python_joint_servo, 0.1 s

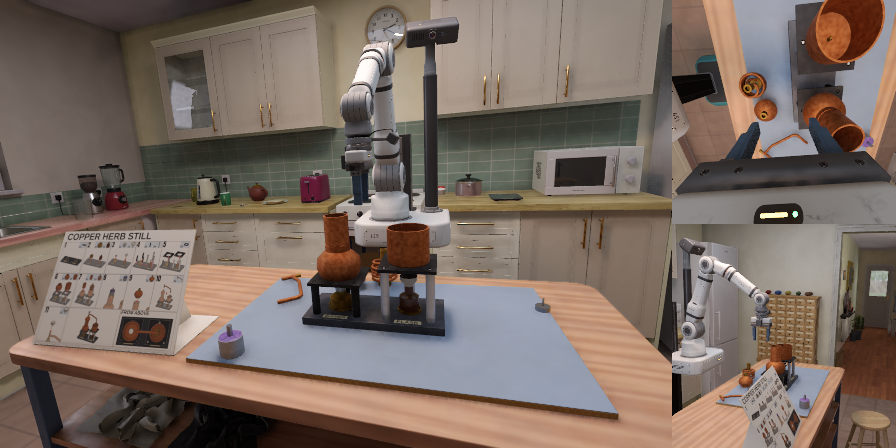R joints 1 12 113 0 55 89, 508 -5 284, 0 0 -100, 100 1 0, 70. Torso joints 583. Base. Camera 1360 196 402, -93 -30 -20, -29 95 -7
arm.servo_j([0.010, 0.211, 1.964, -0.001, 0.962, 1.547])
arm.gripper.move(0.070)
torso.move(0.583)
base.move(0.000, 0.000, 0.000)

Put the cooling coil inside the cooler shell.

arm.servo_j([-0.032, 0.145, 2.136, 0.002, 0.862, 1.588])
